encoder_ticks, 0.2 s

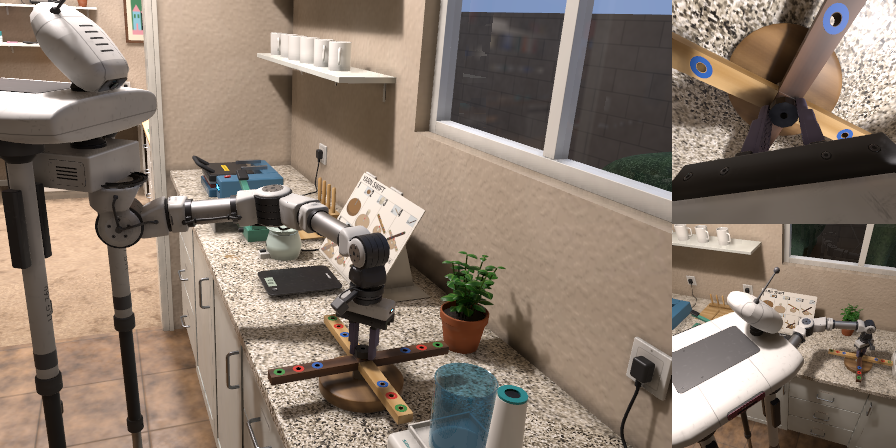R joints -27 96 92 72 83 90 59, 853 -102 972, 0 0 -100, -97 24 0, 31. Torso joints 669. Base. Camera 1038 -1188 1626, -22 92 -33, 97 24 4
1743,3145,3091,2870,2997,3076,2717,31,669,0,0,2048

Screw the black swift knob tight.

1746,3138,3084,2863,3005,3081,3029,0,669,0,0,2048
